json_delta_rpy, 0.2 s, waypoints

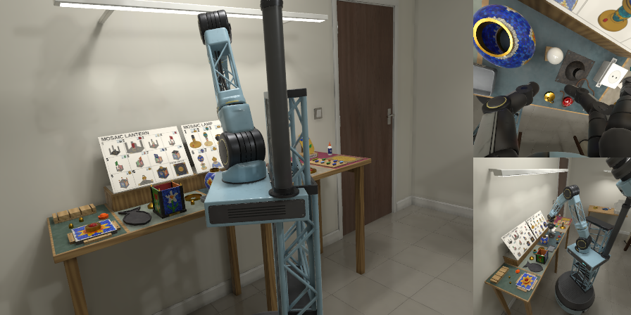R 115 -556 143, -9 -16 -98, -57 -80 18, 48, tips 0 -37 176, 30 125 157, 0 34 178, -30 122 160. Base. Camera 20 1085 502, 5 -98 -20, -100 -4 -9

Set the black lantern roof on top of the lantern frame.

{"arm": {"position": {"x": -23.2, "y": -29.1, "z": -9.0}, "rotation": {"roll": -3.2, "pitch": -4.1, "yaw": -20.9}, "thumb": {"thumb_x": 0.0, "thumb_y": 0.0, "thumb_z": 0.4}, "index": {"index_x": 0.0, "index_y": -0.4, "index_z": -0.4}, "middle": {"middle_x": 0.0, "middle_y": 0.5, "middle_z": 0.1}, "ring": {"ring_x": 0.0, "ring_y": 3.9, "ring_z": -3.8}}}
